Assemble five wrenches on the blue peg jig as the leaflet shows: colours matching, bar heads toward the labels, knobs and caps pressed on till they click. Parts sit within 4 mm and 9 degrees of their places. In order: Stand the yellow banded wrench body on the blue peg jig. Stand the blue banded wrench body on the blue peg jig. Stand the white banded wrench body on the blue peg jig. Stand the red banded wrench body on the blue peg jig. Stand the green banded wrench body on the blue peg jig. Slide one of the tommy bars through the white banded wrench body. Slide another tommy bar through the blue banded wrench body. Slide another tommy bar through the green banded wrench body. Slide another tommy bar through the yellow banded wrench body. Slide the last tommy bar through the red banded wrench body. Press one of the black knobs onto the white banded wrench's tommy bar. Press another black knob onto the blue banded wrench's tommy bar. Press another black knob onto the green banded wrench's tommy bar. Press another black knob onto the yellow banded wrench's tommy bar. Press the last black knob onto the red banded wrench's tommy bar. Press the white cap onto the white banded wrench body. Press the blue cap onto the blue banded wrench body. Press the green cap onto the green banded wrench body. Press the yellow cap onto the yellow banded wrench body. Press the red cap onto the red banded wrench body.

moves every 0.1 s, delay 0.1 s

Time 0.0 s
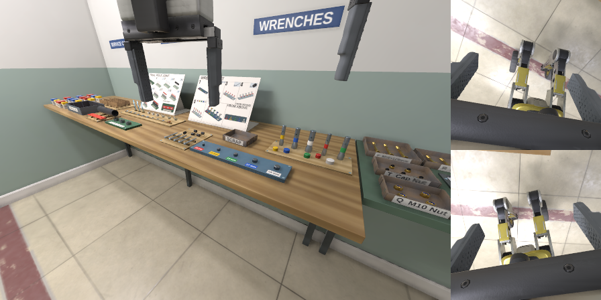C528 R554506302500600500596500471110e579472238 L484515316500600500596500471110e423480283 E517527

hold
R500498500 L500498500
R500493500e500493500 L500493500e500493500
R500486500e500485500 L500486500e500485500
R500480500e500479500 L500480500e500479500
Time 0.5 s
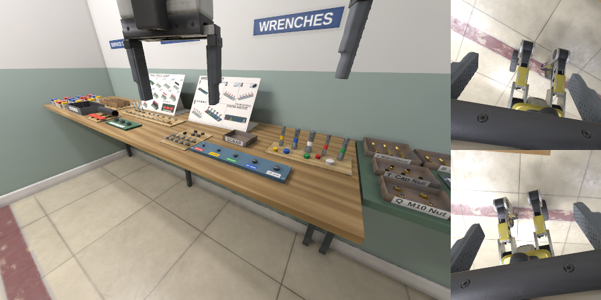C528 R554505302500600500596500471110e579473238 L484515316500600500596500471110e423481283 E517528

R500475500e499478501 L500475500e501478500
R500473500e499478501 L500473500e502477500
R500475500e499478501 L500475500e501478500
R500478500e500478500 L500478500e500478500
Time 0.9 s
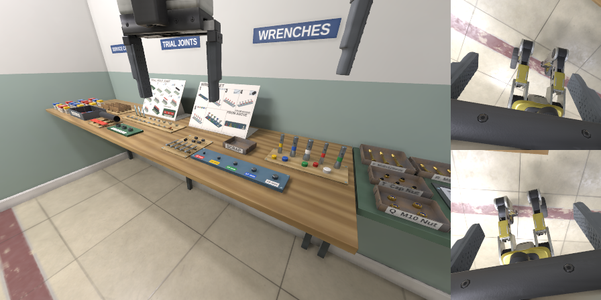C528 R554504302500600500596500471110e579473238 L484513317500600500596500471110e424481283 E517527

R500479500e500478500 L500479500e500478500
R500480500e500478500 L500480500e500479500
R500479500e500479500 L500479500e500479500
R500479500e500479500 L500480500e500479500
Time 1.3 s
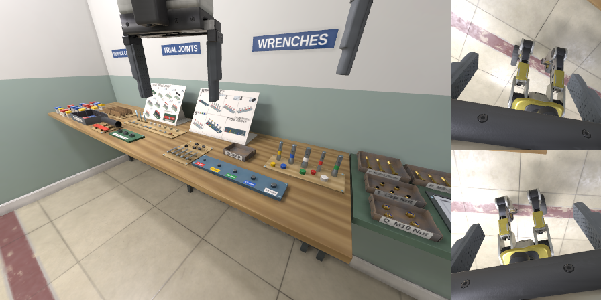C528 R554504302500600500596500471110e579472238 L484513317500600500596500471110e424480283 E517527

R500478500e500479500 L500479500e500479500
R500479500e500479500 L500479500e500479500
R499480500e500479500 L500479500e500479500
R500484500e501479499 L500483500e499480500
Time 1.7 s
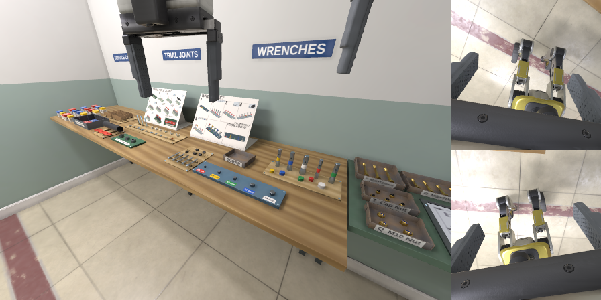C528 R554504302500600500596500471110e579472238 L484513317500600500596500471110e424480283 E517527

R500490500e502483499 L500489500e498484501
hold
R500499500
hold
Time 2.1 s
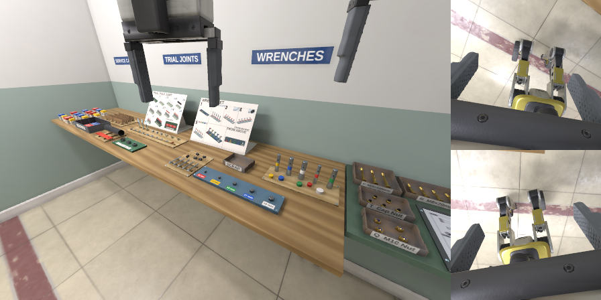C528 R554506302500600500596500471110e579472238 L484515317500600500596500472110e423480283 E517527

hold
hold
B500500501
B500500507
B500500518
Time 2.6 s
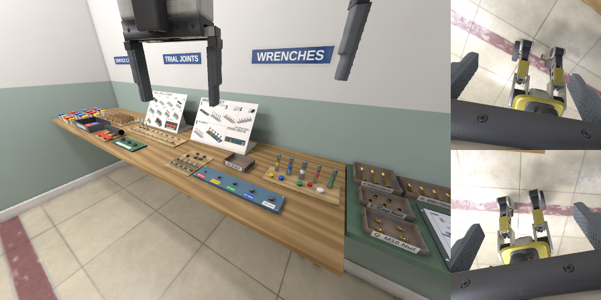C528 R554506302500600500596500471110e579472238 L484515317500600500596500471110e423480283 E517527

B500500530
L499500500 B500500541
R499500500 L499500500 B500500551
L499500500 B501500560
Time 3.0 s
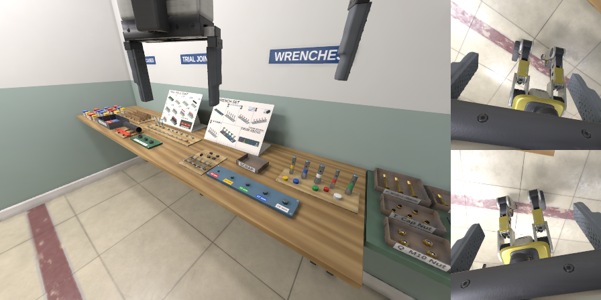C528 R554506302500600500596500471110e579472238 L484515317500600500596500471110e423480283 E517527

B501500567
R499500501 L499500500 B501500572
B500500576
B500500579
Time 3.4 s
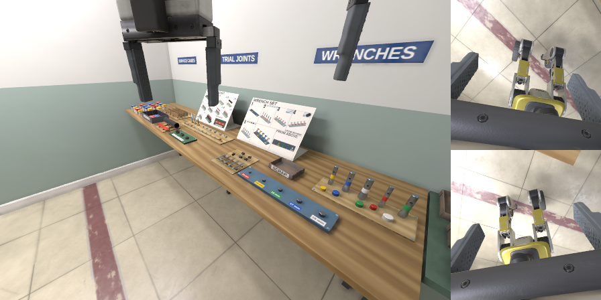C528 R553506302500600500596500471110e579472238 L483515316500600500596500471110e423480283 E517527

B500500581
B501500580
B501500577
B501500572
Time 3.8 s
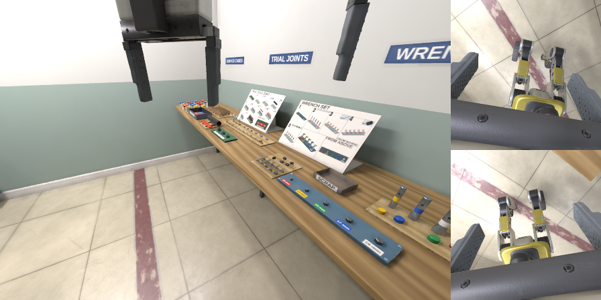C528 R553506302500600500596500471110e580472236 L483515316500600500596500471110e425480285 E517527

B500500566
B500500559
B500500550
B500500540
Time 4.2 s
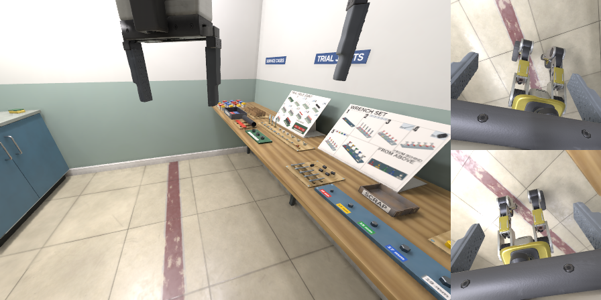C528 R553506302500600500596500471110e580472237 L483515316500600500596500471110e424480284 E517527

R501500500 L501500500 B500500529
B500500518
R501500499 L501500500 B501500508
B506500501
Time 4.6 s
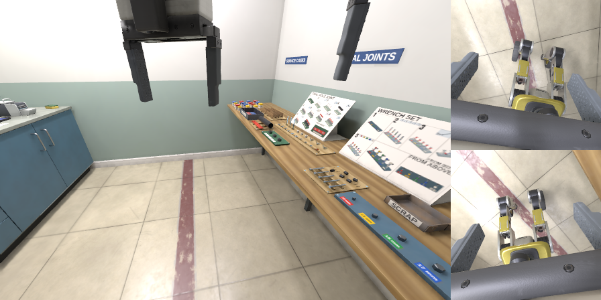C528 R554506302500600500596500471110e579472238 L484515316500600500596500471110e423480283 E517527

R501500500 B515500499
B525500499
L501501502 B535500500
B544500500
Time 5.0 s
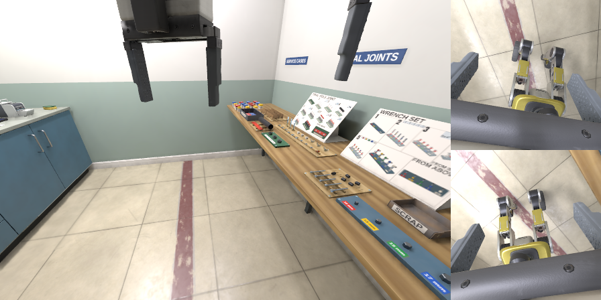C528 R554506302500600500596500471110e580472238 L484515316500600500596500471110e423480283 E517527

B552500500
B558500499
B563500499
B566500499
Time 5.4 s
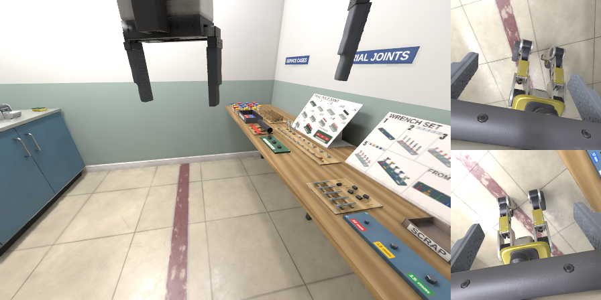C528 R554506302500600500596500471110e579472235 L484515316500600500596500471110e422480280 E517527

B569500500
B570500500
B570500499
B567500499
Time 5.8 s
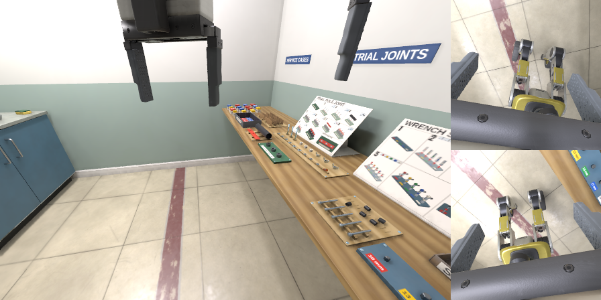C528 R554506302500600500596500471110e578472234 L484515316500600500596500471110e422480279 E517527

B563500499
B558500499
B553500499
B545500500
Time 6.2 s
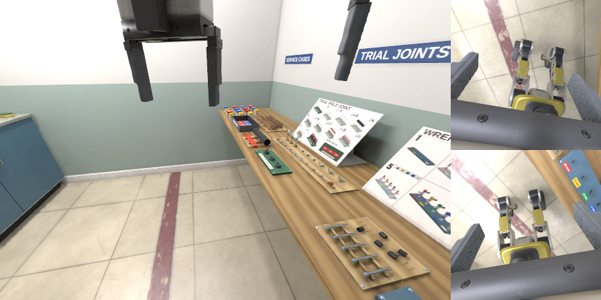C528 R554506302500600500596500471110e579472235 L484515316500600500596500471110e422480280 E517528

B537500500
B527500500
B518500500
hold
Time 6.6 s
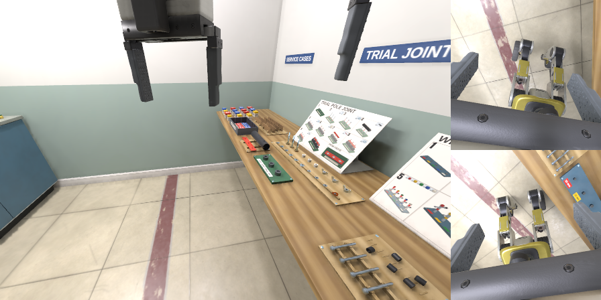C528 R554506302500600500596500471110e579472238 L484515316500600500596500471110e423480283 E517528

B501500496
B499500488
B500500478
B501500469
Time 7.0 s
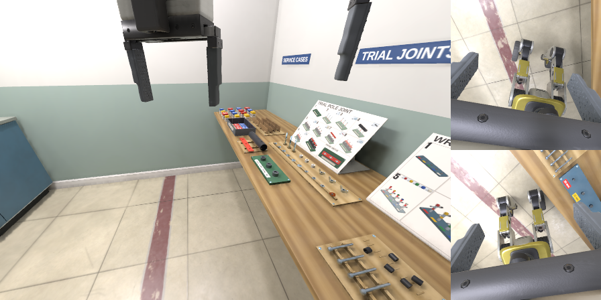C528 R554506302500600500596500471110e580472238 L484515316500600500596500471110e423480283 E517527

R501500500 L501500501 B501500460
B500500452
L501500500 B500500445
B500500438
